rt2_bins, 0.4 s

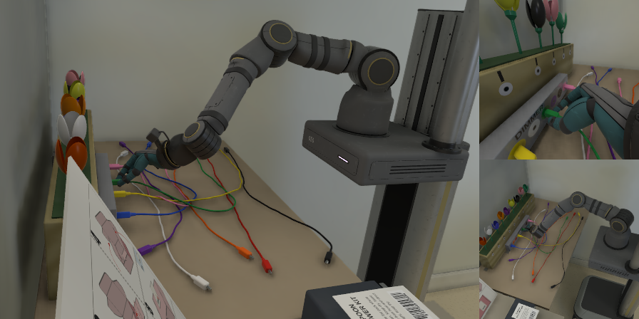R 670 8 36, 72 7 -69, 9 -100 -1, 4, tips 13 28 104, 13 51 106, 5 38 52. Base. Camera 740 907 413, -34 -88 -33, -94 33 10

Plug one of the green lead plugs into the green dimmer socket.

0 112 159 153 128 125 149 222 128 126 128 128 134 128 128 127 133 128 128 128
